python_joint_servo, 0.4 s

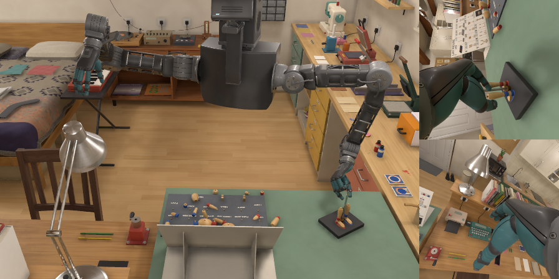R joints 107 79 -66 103 -93 95 -156, 479 -434 610, 0 0 -100, 100 0 0, 96, tips 15 -12 123, 21 106 124, 4 106 125, -13 107 122. L joints 4 104 -95 116 -89 -61 106, 203 532 108, 58 47 -66, -66 75 -5, 14, tips 15 -27 125, 15 -68 126, 6 -43 74, -10 -40 66. Torso joints 761. Base. Camera 1615 354 1186, -82 -25 -52, -29 96 0
right.servo_j([1.868, 1.372, -1.161, 1.798, -1.620, 1.652, -2.731])
right.gripper.move(0.096)
right.move_thumb(0.015, -0.012, 0.123)
right.move_index(0.021, 0.106, 0.124)
right.move_middle(0.004, 0.106, 0.125)
right.move_ring(-0.013, 0.107, 0.122)
left.servo_j([0.064, 1.819, -1.657, 2.033, -1.558, -1.057, 1.853])
left.gripper.move(0.014)
left.move_thumb(0.015, -0.027, 0.125)
left.move_index(0.015, -0.068, 0.126)
left.move_middle(0.006, -0.043, 0.074)
left.move_ring(-0.010, -0.040, 0.066)
torso.move(0.761)
base.move(0.000, 0.000, 0.000)

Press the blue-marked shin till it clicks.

left.servo_j([0.096, 1.929, -1.608, 2.145, -1.331, -0.903, 2.001])
left.move_thumb(0.015, -0.026, 0.124)
left.move_middle(0.006, -0.043, 0.073)
left.move_ring(-0.010, -0.040, 0.065)
